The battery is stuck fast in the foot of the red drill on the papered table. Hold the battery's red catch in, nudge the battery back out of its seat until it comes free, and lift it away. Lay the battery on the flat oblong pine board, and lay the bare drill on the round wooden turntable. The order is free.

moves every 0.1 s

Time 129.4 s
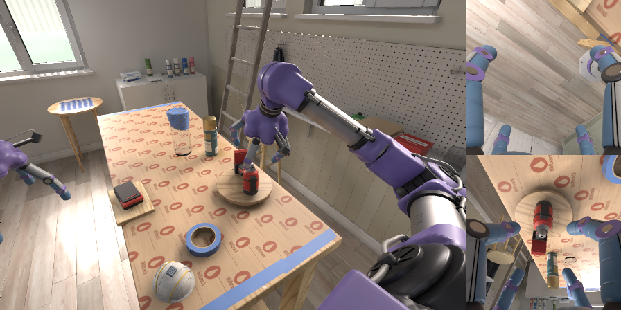C533 R517591405488591539411473536111t500434679i565500678m500565679r434500678 L358600351497600497593504538195t500610679i610500679m500390679r390500679

hold
hold
hold
hold
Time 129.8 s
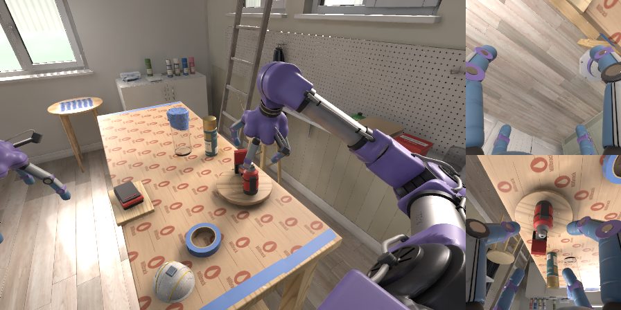C533 R517591405488591539411473536111t500434679i565500678m500565679r434500678 L358600351497600497593504538195t500610679i610500679m500390679r390500679

hold
hold
hold
hold
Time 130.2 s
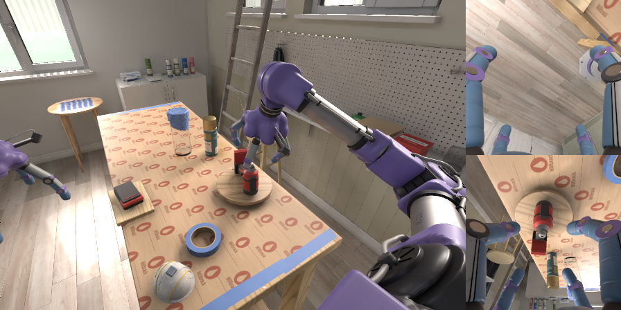C533 R517591405488591539411473536111t500434679i565500678m500565679r434500678 L358600351497600497593504538195t500610679i610500679m500390679r390500679

done
